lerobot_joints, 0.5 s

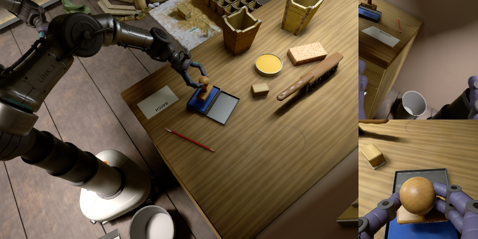R joints 101 -7 -21 61 130 52 35, 438 -361 103, 6 -85 -52, -100 -7 -1, 23, tips 0 -18 96, 8 16 97, -8 16 97. L joints 112 40 21 96 33 -67 -34, 301 105 155, -19 -96 -19, -94 12 33, 83, tips 0 50 96, 8 -49 97, -8 -49 97. Torso joints 397. Camera 105 -571 628, 32 33 -89, 57 -82 -10
{"right_j1.pos": 101.0, "right_j2.pos": -6.6, "right_j3.pos": -20.9, "right_j4.pos": 60.6, "right_j5.pos": 130.1, "right_j6.pos": 51.8, "right_j7.pos": 34.6, "right_grip.pos": 27, "right_thumb_x.pos": 0.0, "right_thumb_y.pos": -18.0, "right_thumb_z.pos": 95.6, "right_index_x.pos": 7.6, "right_index_y.pos": 16.5, "right_index_z.pos": 96.7, "right_middle_x.pos": -7.6, "right_middle_y.pos": 15.8, "right_middle_z.pos": 96.6, "left_j1.pos": 112.4, "left_j2.pos": 39.8, "left_j3.pos": 21.2, "left_j4.pos": 96.1, "left_j5.pos": 33.2, "left_j6.pos": -67.2, "left_j7.pos": -33.7, "left_grip.pos": 100, "left_thumb_x.pos": 0.0, "left_thumb_y.pos": 50.0, "left_thumb_z.pos": 96.0, "left_index_x.pos": 7.6, "left_index_y.pos": -49.4, "left_index_z.pos": 96.7, "left_middle_x.pos": -7.6, "left_middle_y.pos": -49.4, "left_middle_z.pos": 96.7, "t1.pos": 397.4}

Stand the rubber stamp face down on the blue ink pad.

{"right_j1.pos": 99.5, "right_j2.pos": -5.6, "right_j3.pos": -19.9, "right_j4.pos": 57.1, "right_j5.pos": 131.2, "right_j6.pos": 53.8, "right_j7.pos": 33.8, "right_grip.pos": 10, "right_thumb_x.pos": 0.0, "right_thumb_y.pos": 0.4, "right_thumb_z.pos": 87.9, "right_index_x.pos": 7.6, "right_index_y.pos": 1.2, "right_index_z.pos": 91.0, "right_middle_x.pos": -7.6, "right_middle_y.pos": 1.6, "right_middle_z.pos": 91.0, "left_j1.pos": 112.4, "left_j2.pos": 39.8, "left_j3.pos": 21.2, "left_j4.pos": 96.1, "left_j5.pos": 33.2, "left_j6.pos": -67.2, "left_j7.pos": -33.7, "left_grip.pos": 100, "left_thumb_x.pos": 0.0, "left_thumb_y.pos": 50.0, "left_thumb_z.pos": 96.0, "left_index_x.pos": 7.6, "left_index_y.pos": -49.4, "left_index_z.pos": 96.7, "left_middle_x.pos": -7.6, "left_middle_y.pos": -49.4, "left_middle_z.pos": 96.7, "t1.pos": 397.5}
